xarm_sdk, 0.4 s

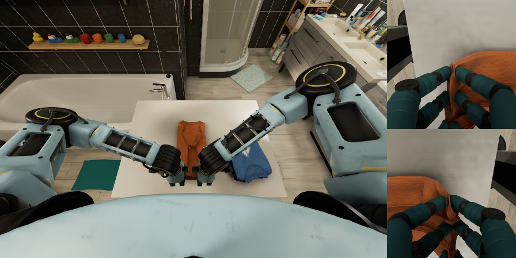R 219 -40 71, -4 7 -100, -100 0 4, 0, tips 19 -12 130, 19 4 131, -19 9 133, -19 -5 131. L 219 61 72, -4 -7 -100, 100 0 -4, 1, tips 18 11 130, 19 -6 131, -19 -6 132, -19 10 132. Base. Head 0 60. Camera 120 0 657, 50 0 -87, 0 -100 0
right.set_servo_cartesian([219.3, -39.9, 71.3, 177.5, 4.2, -90.0])
right.set_gripper_position(0)
right.move_thumb(18.5, -11.7, 129.6)
right.move_index(18.6, 3.9, 131.4)
right.move_middle(-18.6, 9.1, 132.7)
right.move_ring(-18.6, -5.4, 131.2)
left.set_servo_cartesian([218.8, 61.4, 72.1, -177.5, 3.7, 90.4])
left.set_gripper_position(5)
left.move_thumb(18.1, 10.8, 130.2)
left.move_index(18.6, -6.0, 131.2)
left.move_middle(-18.6, -6.4, 132.2)
left.move_ring(-18.6, 9.9, 131.9)
base.move(0.0, 0.0, 0.0)
head.move(0.0, 60.0)

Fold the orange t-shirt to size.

right.set_servo_cartesian([250.4, -39.4, 108.8, 175.8, 4.8, -90.1])
right.move_thumb(18.4, 15.4, 113.8)
right.move_index(18.6, -35.0, 96.9)
right.move_middle(-18.6, -34.9, 96.5)
right.move_ring(-18.6, 35.1, 96.2)
left.set_servo_cartesian([250.3, 61.1, 109.6, -175.8, 4.4, 90.5])
left.set_gripper_position(0)
left.move_thumb(18.1, -17.5, 112.6)
left.move_index(18.6, 34.2, 96.8)
left.move_middle(-18.6, 36.2, 95.3)
left.move_ring(-18.6, -33.2, 97.1)
base.move(0.2, 0.1, 0.0)
